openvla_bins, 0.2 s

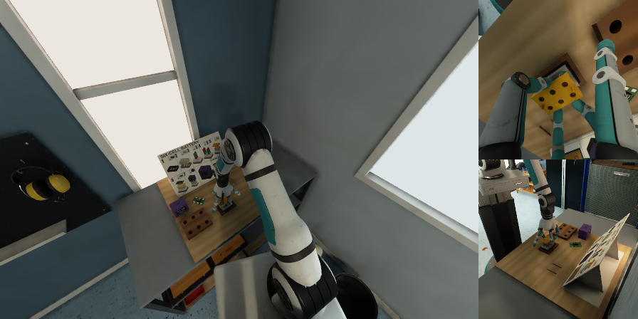R -87 235 970, 0 72 69, -60 -56 58, 51, tips 0 -34 146, 94 -31 144, 19 27 146, -20 27 146, -96 -31 143. Base. Camera 1739, 0 -71 -70

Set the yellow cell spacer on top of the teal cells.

128 128 128 128 128 128 84 128 126 128 128 128 128 129 130 128 127 129 129 128 128 128 128 128 128
